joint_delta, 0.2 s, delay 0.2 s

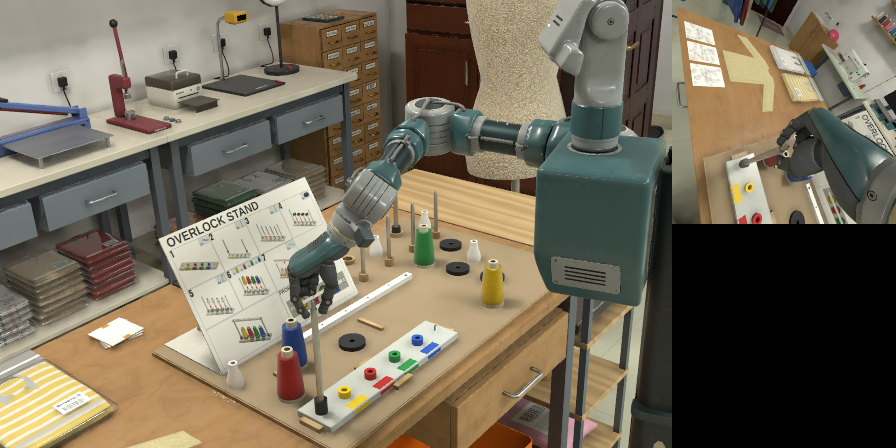R joints 93 7 -94 105 56 -73 74, 465 195 243, 0 0 -100, 86 51 0, 5, tips 10 33 124, 21 62 125, 6 44 70, -10 41 62, -22 41 56. Torso joints 766. Base. Camera -172 1251 941, 44 -80 -40, -89 -46 -6

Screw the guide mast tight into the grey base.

R500500500500500500500495t504517497i501483496m500500500r500500500l501500499 B500500500
